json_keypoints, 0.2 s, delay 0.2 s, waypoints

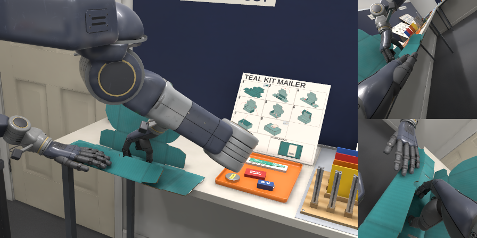R 437 -42 817, 4 0 -100, 9 100 0, 55, tips 14 15 124, 22 86 125, 7 83 125, -10 41 64, -21 40 58. L 323 100 767, 21 -32 -92, -37 85 -38, 30, tips 55 -104 74, 27 -144 97, 5 -153 102, -18 -146 95, -42 -125 82. Base. Camera -469 -616 1344, 85 41 -33, 45 -89 5
{"right": {"points": [432.0, -41.7, 937.0, 433.8, -79.0, 817.0, 440.5, -4.5, 817.2], "thumb": [14.2, 14.9, 123.8], "index": [22.3, 85.9, 125.1], "middle": [6.5, 83.3, 125.1], "ring": [-9.8, 40.7, 64.1], "little": [-21.0, 39.6, 58.0]}, "left": {"points": [298.3, 138.8, 878.3, 313.9, 121.1, 758.1, 332.3, 79.1, 776.8], "thumb": [55.3, -103.8, 74.3], "index": [26.8, -143.8, 96.5], "middle": [4.6, -152.9, 102.1], "ring": [-18.4, -146.5, 95.2], "little": [-41.9, -125.1, 81.9]}, "base": [0.0, 0.0, 0.000]}

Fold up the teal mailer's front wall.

{"right": {"points": [432.7, -42.4, 924.3, 433.4, -84.0, 805.2, 440.0, -6.2, 803.7], "thumb": [15.1, 10.7, 124.4], "index": [23.3, 82.8, 125.2], "middle": [6.5, 82.9, 125.3], "ring": [-9.8, 40.7, 65.1], "little": [-21.1, 39.6, 57.8]}, "left": {"points": [304.7, 142.2, 859.7, 310.5, 131.5, 737.8, 329.9, 88.6, 752.5], "thumb": [56.2, -103.6, 75.1], "middle": [4.6, -152.8, 102.7], "ring": [-19.0, -128.6, 112.4], "little": [-40.0, -100.5, 102.2]}, "base": [0.1, -0.2, 0.001]}
